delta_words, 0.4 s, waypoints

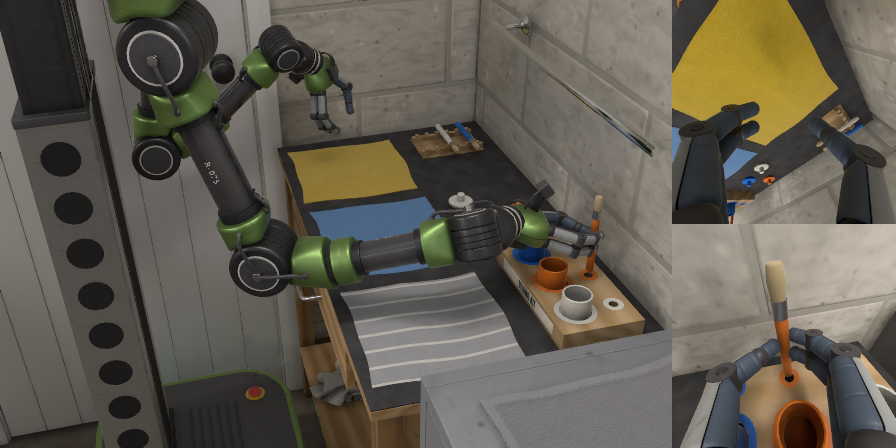R 392 733 1109, 95 30 7, 8 0 -100, 7, tips 0 -12 145, 12 12 147, -12 12 146. L -24 730 1625, 33 94 8, 56 -26 79, 54, tips 0 36 146, 12 -35 146, -12 -35 146. Base. Camera 1649, -2 53 85, 100 5 0

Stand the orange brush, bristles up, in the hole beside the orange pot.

R left 1 down 7 tipaway 0 close 7t500510496i500491497m500492497 L right 0t500500499i500500500m500500500
